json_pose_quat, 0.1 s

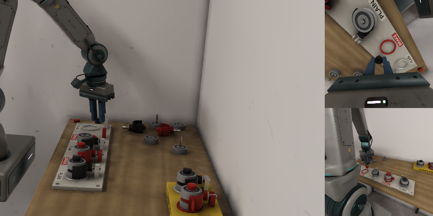R 381 190 91, 9 13 -99, -85 53 -1, 22. Camera 534 -1403 543, 4 97 -24, 100 -2 8
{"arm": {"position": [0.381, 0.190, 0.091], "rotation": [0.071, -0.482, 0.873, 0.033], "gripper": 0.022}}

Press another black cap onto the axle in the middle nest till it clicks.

{"arm": {"position": [0.366, 0.136, 0.098], "rotation": [0.068, -0.467, 0.881, 0.029], "gripper": 0.000}}
